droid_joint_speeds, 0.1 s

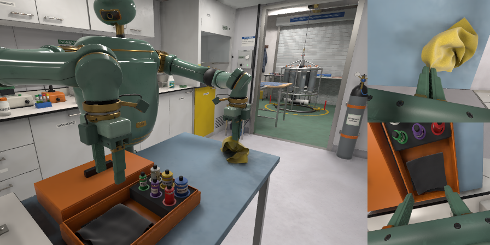R joints 93 61 -90 90 123 -108 -25, 493 -385 167, 0 -1 -100, 100 -2 0, 60. L joints 79 15 -75 65 109 -117 -102, 566 108 115, 1 4 -100, 15 99 4, 2. Torso joints 389. Base. Camera 853 -594 391, -58 76 -29, 79 61 0

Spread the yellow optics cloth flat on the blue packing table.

[0.00, 0.00, 0.00, 0.00, 0.00, 0.00, 0.00, 0.45, 0.47, 0.19, -0.19, 0.55, 0.71, -0.36, 0.72, 1.00, 0.000, 0.000, 0.000, 0.00]
